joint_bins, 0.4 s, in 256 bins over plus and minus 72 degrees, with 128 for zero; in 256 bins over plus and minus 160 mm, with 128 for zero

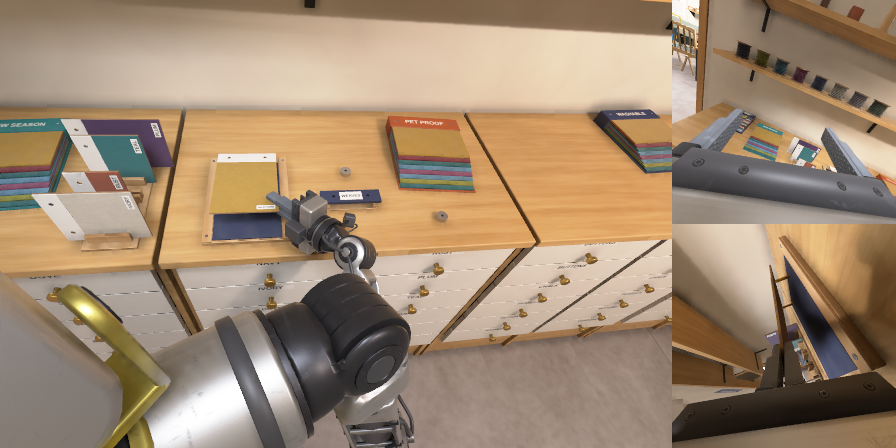R joints -21 6 31 131 -108 49 48, 408 -298 76, 94 32 -13, -16 7 -98, 4. L joints 53 72 19 143 -103 84 51, 342 273 450, 97 -22 -7, -21 -97 14, 110. Torso joints 456. Base. Camera -37 -111 622, 49 -39 -78, -51 -86 11

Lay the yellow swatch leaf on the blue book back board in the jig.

128 128 127 126 126 129 129 0 128 128 128 128 128 128 128 255 128 128 128 128
